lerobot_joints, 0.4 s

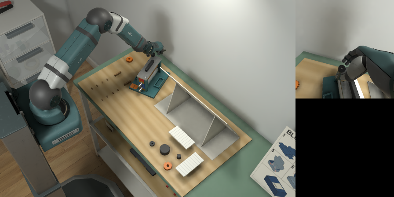R joints -17 59 89 -10 33, 694 224 149, 6 36 -93, 99 -16 0, 41, tips 15 19 125, 21 75 126, 4 75 125. Torso joints 855. Base. Camera -62 -895 1467, 33 52 -78, 83 -56 -2
{"j1.pos": -16.8, "j2.pos": 59.4, "j3.pos": 88.6, "j4.pos": -10.0, "j5.pos": 33.1, "grip.pos": 43, "thumb_x.pos": 15.4, "thumb_y.pos": 18.6, "thumb_z.pos": 124.8, "index_x.pos": 21.0, "index_y.pos": 74.8, "index_z.pos": 125.6, "middle_x.pos": 3.8, "middle_y.pos": 75.1, "middle_z.pos": 125.2, "t1.pos": 854.6, "forward.pos": 0.0, "left.pos": 0.0, "turn_left.pos": 0.0}

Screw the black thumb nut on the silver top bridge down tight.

{"j1.pos": -17.3, "j2.pos": 57.8, "j3.pos": 82.0, "j4.pos": 8.5, "j5.pos": 14.9, "grip.pos": 62, "thumb_x.pos": 15.4, "thumb_y.pos": 9.8, "thumb_z.pos": 124.7, "index_x.pos": 21.0, "index_y.pos": 84.2, "index_z.pos": 125.5, "middle_x.pos": 3.8, "middle_y.pos": 84.5, "middle_z.pos": 125.1, "t1.pos": 854.6, "forward.pos": 0.0, "left.pos": 0.0, "turn_left.pos": 0.0}
